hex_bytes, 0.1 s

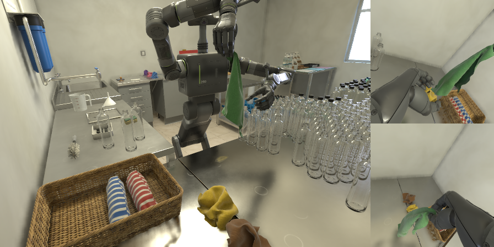R 165 41 757, 11 99 -4, -39 1 -92, 0, tips 14 47 122, 18 57 126, 4 53 124, -13 50 122, -27 52 109. L 296 253 861, -88 31 -35, -37 0 93, 42, tips 15 -18 124, 21 -75 125, 4 -75 125, -13 -76 121, -27 -78 109. Base. Camera 604, -2 38 93, 100 4 0

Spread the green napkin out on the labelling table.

80E8007FF82F8398AAFFF800800800800800800800800800800800800800800800800800800800800800903800800800800800800800800800800800800800800800800800800
